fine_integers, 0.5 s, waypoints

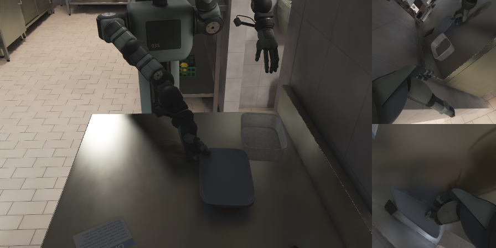R 813 3 922, 88 47 5, 10 -10 -99, 2, tips 13 31 104, 18 46 106, 4 45 105, -11 41 103. L 481 290 1012, 0 0 -100, -100 0 0, 81, tips 13 10 103, 18 -89 104, 3 -89 105, -11 -90 102. Camera 1465 -193 1471, -81 18 -55, 21 98 0
81263,261,92194,-14296,7296,-9551,177,1256,3098,10441,1758,4558,10553,377,4512,10472,-1061,4102,10267,48147,28971,101209,22199,-22206,-9,8060,1262,1027,10332,1774,-8898,10427,337,-8947,10526,-1054,-9014,10208

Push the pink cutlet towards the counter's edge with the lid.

80832,150,92194,-13710,8285,-8482,383,1263,2987,10450,1758,4658,10553,379,4522,10471,-1060,4253,10265,48114,29003,101204,22212,-22212,-16,8060,1262,1027,10332,1774,-8898,10427,337,-8947,10526,-1054,-9014,10208
